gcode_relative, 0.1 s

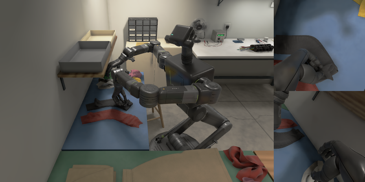R 430 -393 916, 34 6 -94, 92 19 34, 54, tips 15 12 125, 21 81 125, 4 81 125, -12 82 122, -28 83 109. L 419 -132 832, -36 48 -80, -47 65 60, 1, tips 16 -40 123, 21 -56 125, 4 -55 124, -12 -51 122, -27 -53 109. Base. Camera 702 760 1538, -32 -77 -55, -92 39 0

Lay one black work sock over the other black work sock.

T1 G91 G1 X0.1 Y-0.4 Z-0.2 A0.0 B0.0 C0.0 S54.3
T2 G91 G1 X0.5 Y-1.1 Z-0.9 A0.0 B0.0 C0.0 S0.0
